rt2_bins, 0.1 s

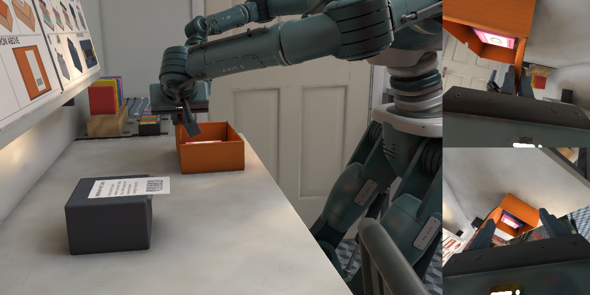R 475 -213 128, 17 57 -80, -74 -46 -49, 85. L 536 52 113, -5 -81 -58, 100 -6 -1, 8. Base. Camera 612 1005 302, -17 -95 -26, -98 18 -3

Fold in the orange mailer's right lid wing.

0 133 127 129 135 137 120 57 128 128 128 128 128 128 254 128 128 128
